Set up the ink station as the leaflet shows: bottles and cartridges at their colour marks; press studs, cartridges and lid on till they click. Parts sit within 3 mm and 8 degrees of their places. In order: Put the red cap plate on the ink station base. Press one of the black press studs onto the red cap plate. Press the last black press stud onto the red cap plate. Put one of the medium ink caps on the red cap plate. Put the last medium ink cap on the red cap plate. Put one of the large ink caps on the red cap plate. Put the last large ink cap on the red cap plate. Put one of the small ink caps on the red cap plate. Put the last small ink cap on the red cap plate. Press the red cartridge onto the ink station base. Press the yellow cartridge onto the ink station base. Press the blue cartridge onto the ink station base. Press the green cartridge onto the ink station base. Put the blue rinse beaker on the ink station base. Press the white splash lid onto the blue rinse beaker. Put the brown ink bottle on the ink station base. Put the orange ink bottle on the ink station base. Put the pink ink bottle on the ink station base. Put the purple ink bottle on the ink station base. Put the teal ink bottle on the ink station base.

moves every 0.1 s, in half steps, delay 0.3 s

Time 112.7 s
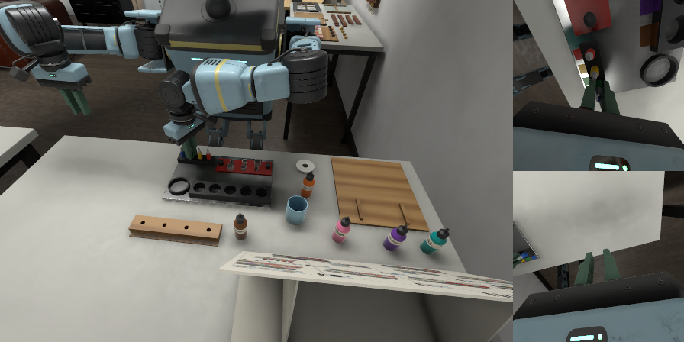C546 R379601404499600500401500515019e331571459 L453633395499600500449499414012e528563383

L502510498
L502502500500500498510
L502500500500500498508
L500500500500500500500
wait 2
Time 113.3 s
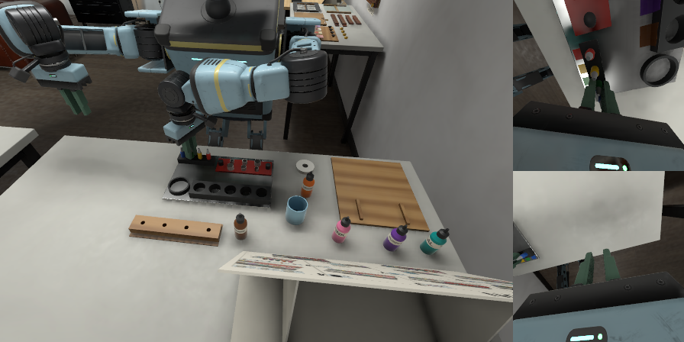C546 R379601404500600500401500515019e331571459 L454633395500600500449500414020e527563383

hold
L500484498
L500470500
L500458500
L504454499
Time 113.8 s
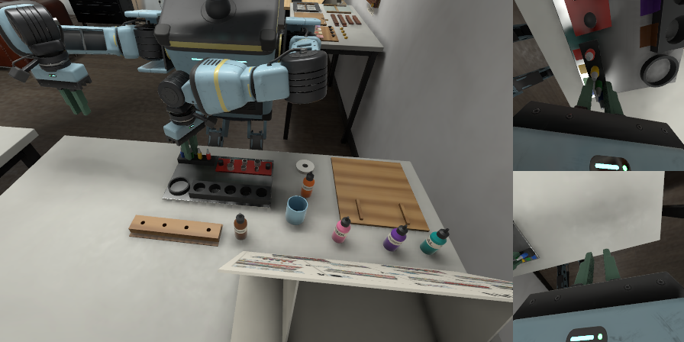C546 R379601404500600500401500515019e331571459 L454631395500600500449500414020e528562383

L520450486
L542454473500500500540
L566464456500502500540e570478503
L582476446500504498540
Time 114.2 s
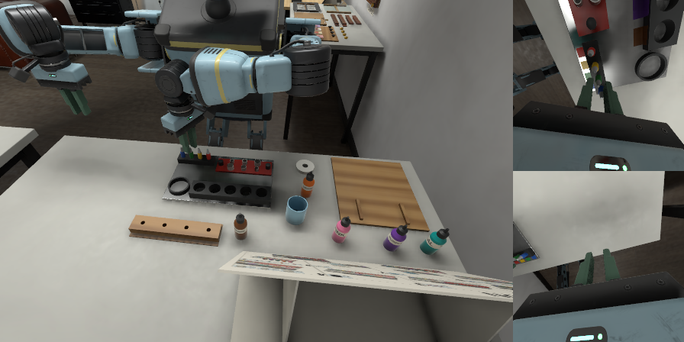C546 R379601404500600500401500515019e331571459 L455622394500600500449500414020e530557384

L588486441500504498529
L591490439
L591494439500502500500
L591494439
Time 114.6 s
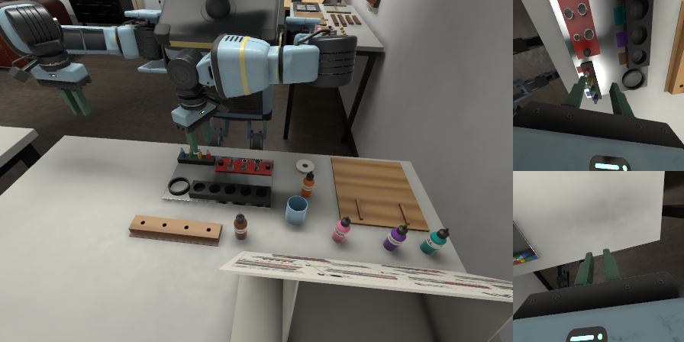C546 R379601404500600500401500515019e331570459 L469616385500600500447500415058e547555385

L591496439500502500500e574504522
L588498441500504498500
L588500441
L591502439500502500500
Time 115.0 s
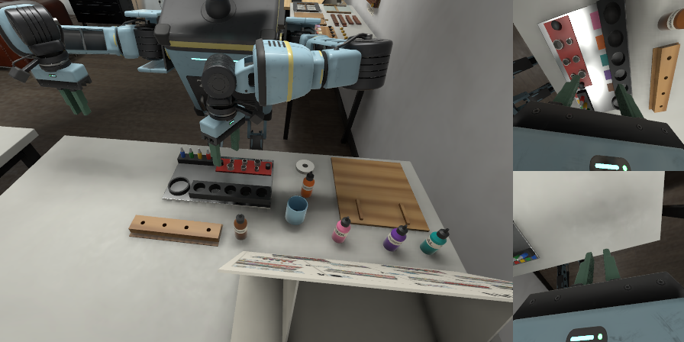C546 R379601404500600500401500515019e331571459 L491615370500600500446500416066e565557388

L591504439500502500500
L590504441
L586508443498502498500
L580512446498504498500e530506518
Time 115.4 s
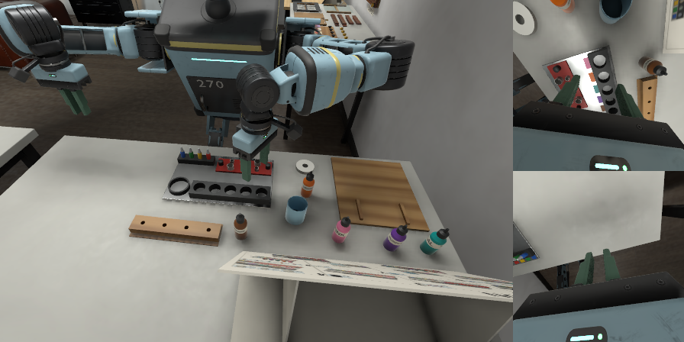C546 R379601404500600500401500515019e331571459 L508615359499600500444500417066e578560393

L562520458
L540520471
L518516486500500500500
hold
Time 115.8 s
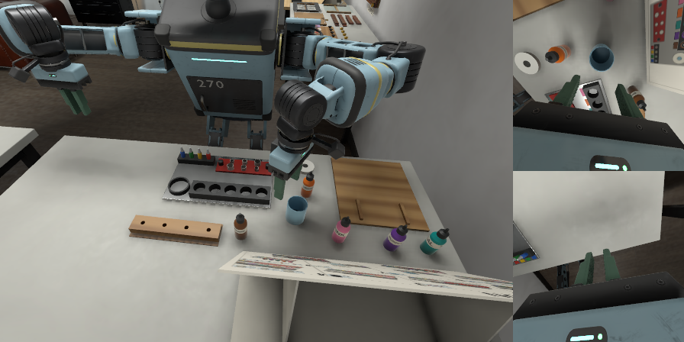C546 R379601404500600500401500515019e331570459 L526617347500600500442500418066e584562397

L500500500
hold
L500502502
L500514502
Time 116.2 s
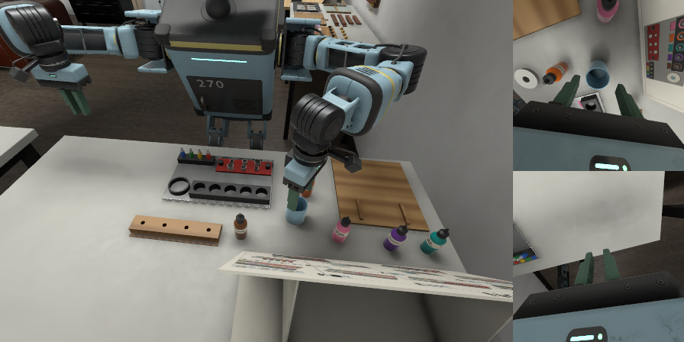C546 R379601404500600500401500515019e331571459 L529619345500600500442500419066e585564397

L498528502
L498536502
L498538502
L500534502
